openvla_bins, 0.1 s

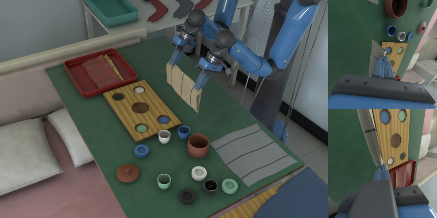R 43 -210 1596, -43 80 42, -75 -6 -66, 2. L 144 -93 1473, -42 80 42, -75 -5 -66, 3. Base. Camera 1097, 2 -74 -67

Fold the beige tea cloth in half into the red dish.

128 128 128 128 128 128 0 128 128 128 128 128 128 11 128 114 128
